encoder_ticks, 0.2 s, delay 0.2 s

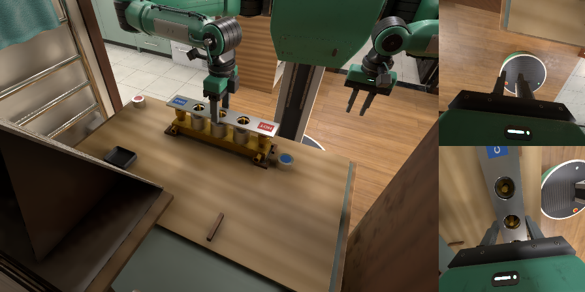R joints 88 53 -84 118 90 -94 165, 507 -231 121, 1 0 -100, -99 17 -1, 59. L joints 99 43 -96 136 -85 86 -97, 380 141 118, 0 0 -100, -16 -99 0, 26. Torso joints 548. Camera 1076 -76 560, -69 -19 -70, -27 96 1
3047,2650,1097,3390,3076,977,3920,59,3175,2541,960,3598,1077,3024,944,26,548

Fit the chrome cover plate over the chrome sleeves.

3040,2652,1094,3392,3069,983,3920,50,3174,2541,960,3598,1076,3024,944,26,548
